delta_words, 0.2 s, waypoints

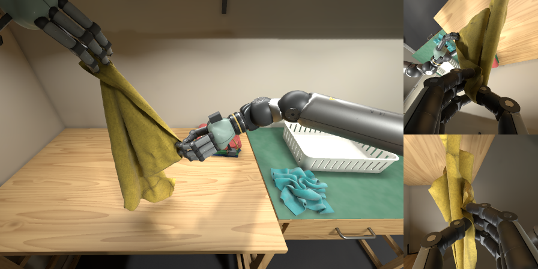R -50 318 369, -90 41 -15, 16 0 -99, 0, tips 0 -6 143, 23 2 144, 0 11 148, -23 3 144. L -208 83 373, 52 80 30, -73 24 63, 0, tips 0 4 142, 23 -3 144, 0 -12 147, -23 -3 144. Base. Head 2 36. Camera 622, 0 59 81, 100 0 0

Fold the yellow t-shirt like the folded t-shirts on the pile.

R right 0 tipaway 0 open 1t500506496i500500500m500490496r500500500 L near 1 tipaway 0 open 1t500495498i500500499m500509497r500499500 E500501
